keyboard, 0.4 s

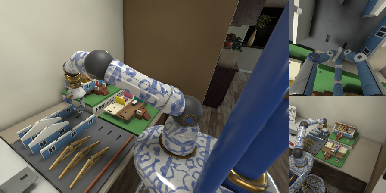R -360 490 637, -1 100 0, -82 -1 57, 1, tips 0 -11 146, 6 5 143, -4 5 143. Base. Camera 558, 3 51 86, 100 -7 0

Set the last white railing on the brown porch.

> d68 r22 s12 k2 e16 j1 z22
